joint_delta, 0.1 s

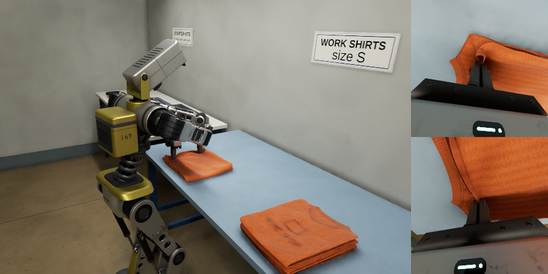R joints 63 -17 -89 67 -118 84 95, 347 187 21, 2 8 -100, -19 -98 -8, 3. L joints 73 27 -89 74 75 -81 -142, 516 152 22, 1 5 -100, -18 -98 -5, 3. Torso joints 415. Base. Camera -574 -1118 724, 63 70 -34, 75 -66 2

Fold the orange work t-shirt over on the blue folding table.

R504504503508503505503501 L504502502505501494502499 B500500500
